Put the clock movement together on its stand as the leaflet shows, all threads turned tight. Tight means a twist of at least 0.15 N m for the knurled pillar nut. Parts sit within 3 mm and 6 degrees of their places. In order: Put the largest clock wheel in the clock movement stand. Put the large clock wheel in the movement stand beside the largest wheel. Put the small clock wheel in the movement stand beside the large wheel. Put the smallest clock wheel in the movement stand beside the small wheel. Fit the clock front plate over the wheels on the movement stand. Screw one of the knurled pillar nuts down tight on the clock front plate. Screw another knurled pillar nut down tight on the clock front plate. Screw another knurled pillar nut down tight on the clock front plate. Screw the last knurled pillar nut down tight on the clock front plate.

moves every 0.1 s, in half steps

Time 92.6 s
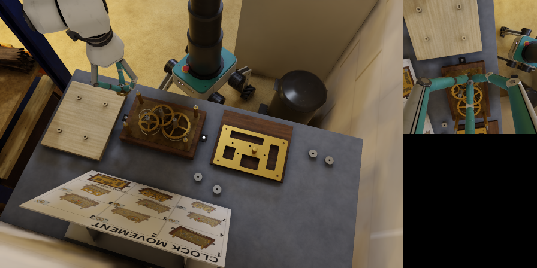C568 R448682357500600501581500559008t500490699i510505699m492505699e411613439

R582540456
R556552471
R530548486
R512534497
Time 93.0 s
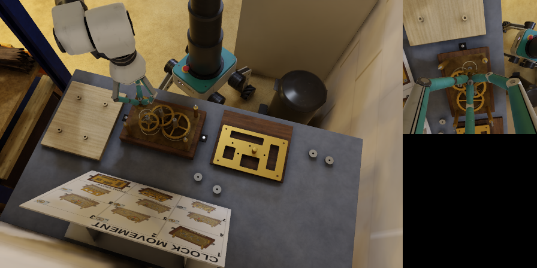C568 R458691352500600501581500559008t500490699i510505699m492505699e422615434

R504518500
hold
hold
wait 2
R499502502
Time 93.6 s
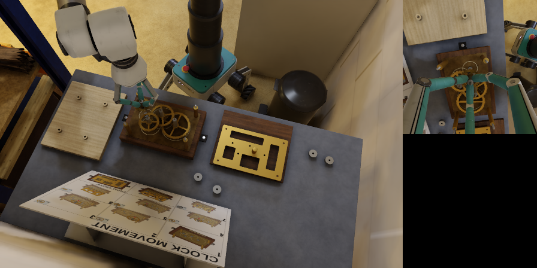C568 R458692352500600500581500559008t500490699i510505699m492505699e423616434

R499506502
R497514501497500501500
R499518502
R499522502
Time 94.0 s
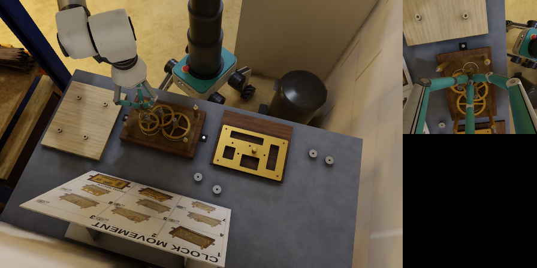C568 R457694351500600500581500559008t500490699i510505699m492505699e423617434

R502524501
R502524501
R504522502
R504520502
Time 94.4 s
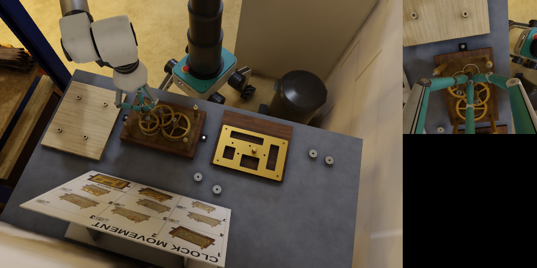C568 R457699352500600499581501559008t500490699i510505699m492505699e423619435

R502518501
R502512501
R502512501
hold
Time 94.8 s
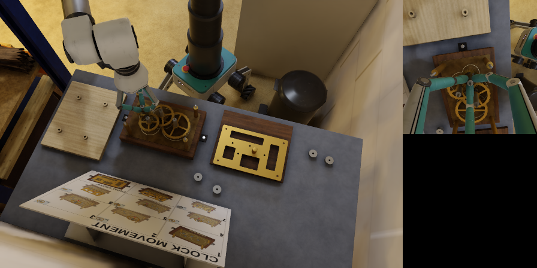C568 R457701352500600499581501559007t500490699i510505698m492505699e424620435

hold
hold
hold
Rt500502500i496498499m504498499
Rt500501500i500500501m500500501
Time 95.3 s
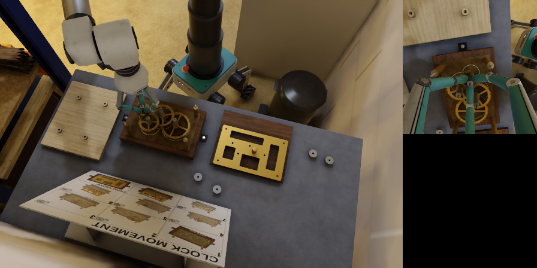C568 R457701351500600499581501559008t500490699i510506699m492505699e424620435

Rt500499500i501500500m499501500
Rt500498500i501501500m498501500
Rt500497500i502501499m498501500
Rt500496500i503501499m497502500
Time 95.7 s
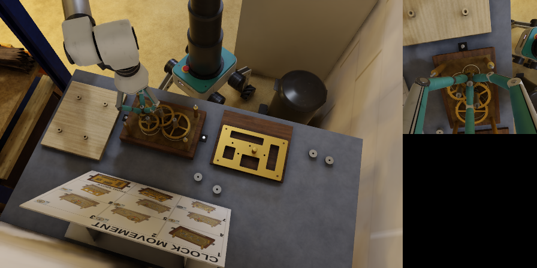C568 R457701351500600499581501559011t500488698i511507699m490505698e424620435

Rt500494500i504502500m493504500
Rt500492501m492505501
Rt500492502i504502502m492506502
Rt500493502i505503502m493505502
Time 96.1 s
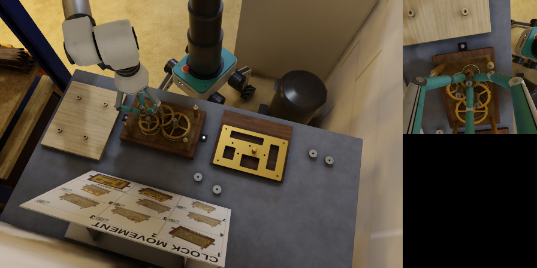C568 R457701351500600499581501559020t500482699i513507698m485509698e424620435

R501498503t500493502m494505502
R501490503i505504502m495503502
R502472501t500501500i500501501m500499500
R502448501t500508498i492496498m509494498e493484495
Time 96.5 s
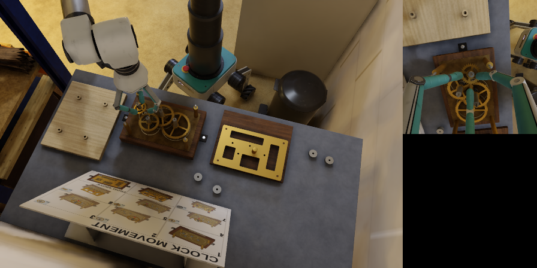C568 R457699351500600499581501559028t500479700i516510700m481511700e424619435

R504436502t500509497i490494496m511493496e494482493
R504436502t500501500i502501500m501500500e492476494
R502448501m497502501e494478493
R502460501m495503502
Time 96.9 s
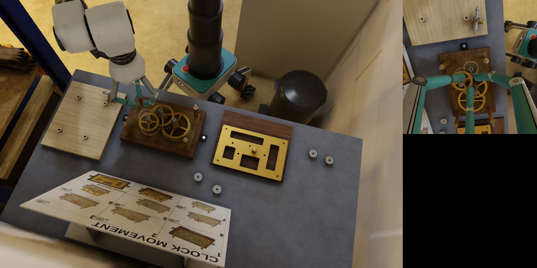C568 R457689351500600499581501559022t500482699i515509699m485509699e422616434

R502478501
R502488501
hold
hold
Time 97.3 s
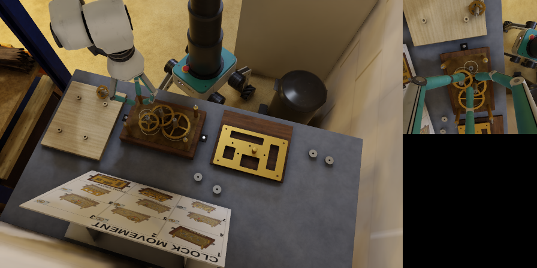C568 R457687352500600499581501559024t500482699i516509699m484509699e421615434

hold
B500500503
B501500510
B503500521
B505500533
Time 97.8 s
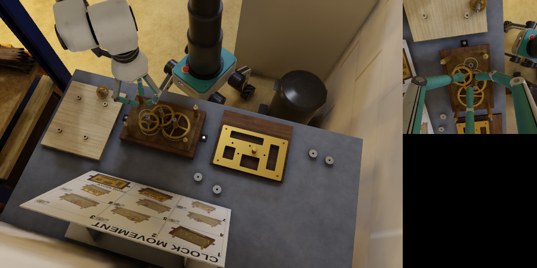C568 R460687350500600499579501561024t500482699i516509699m484509699e422615431

B506500544
B507499554
B508499562
B509500570
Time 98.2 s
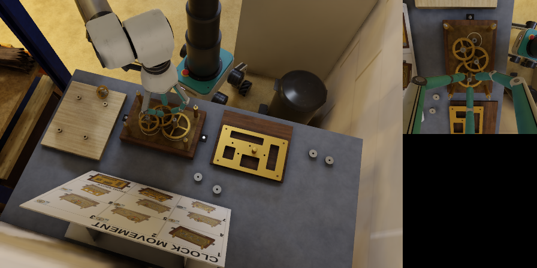C568 R479687343500600499569501572024t500482699i516509699m484509699e430614418

B509501575
B510500579
B510500582
B511500583
